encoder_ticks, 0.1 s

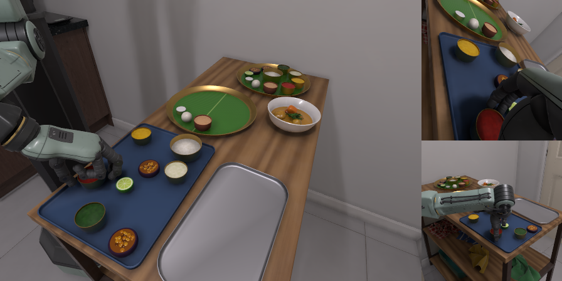R joints 30 -2 100 37 -97 -86, 442 -70 31, 0 0 -100, 49 87 0, 68, tips 19 12 148, 31 99 150, 8 99 149, -13 49 80. Torso joints 802. Base. Camera 874 -172 456, -46 60 -65, 77 63 4
2392,2029,3186,2470,943,1074,68,19,12,148,31,99,150,8,99,149,-13,49,80,802,0,0,2048

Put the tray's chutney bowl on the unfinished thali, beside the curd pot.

2392,2029,3183,2470,946,1071,68,20,13,148,31,98,150,8,99,149,-13,49,80,802,0,0,2048
